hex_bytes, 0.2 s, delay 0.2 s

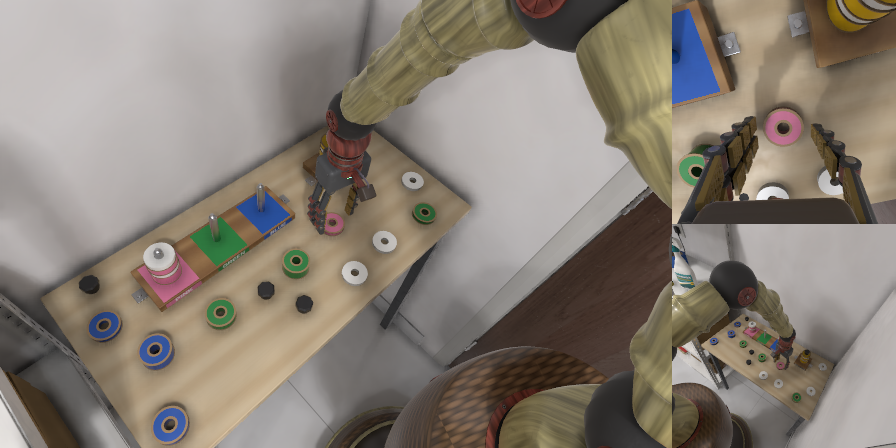R 84 751 533, 0 100 -1, 85 0 53, 68. Base. Camera 793, 10 82 56, 99 -12 0

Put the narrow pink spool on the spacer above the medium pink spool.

7F57FC8248008008007B5800800800
